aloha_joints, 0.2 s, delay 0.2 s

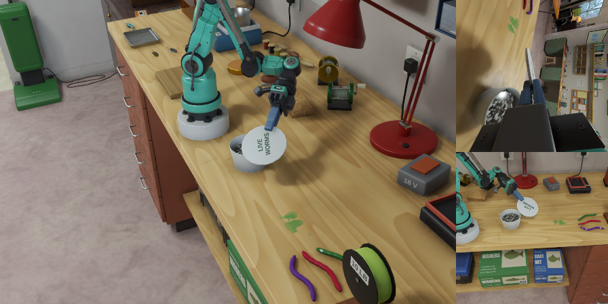R joints 12 21 155 -62 94 2, 207 -206 1007, -25 -85 -46, -14 -44 89, 3. Camera 303 -1251 1632, -16 82 -55, 99 14 -7
[0.212, 0.369, 2.698, -1.086, 1.639, 0.041, 0.04]

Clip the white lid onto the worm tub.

[0.020, 0.341, 2.758, -1.036, 1.953, 0.217, 0.05]
